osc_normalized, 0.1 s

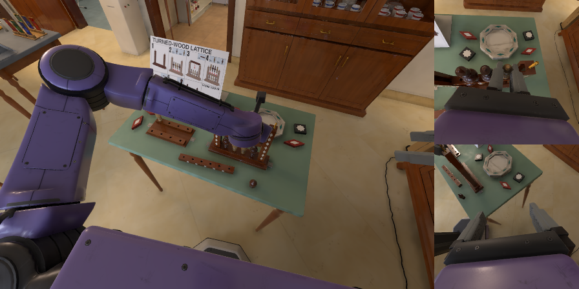R 495 -452 286, 45 54 -71, 76 -65 0, 94. L 536 -53 220, 66 -28 -69, -40 -92 -1, 19. Base. Camera 119 14 696, 55 11 -83, 20 -98 0

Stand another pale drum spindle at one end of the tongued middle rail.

[0.000, 0.000, 0.000, 0.000, 0.000, 0.000, -1.00, 0.000, 0.000, 0.000, -0.004, 0.010, 0.000, 0.28, 0.000, 0.000, 0.000]
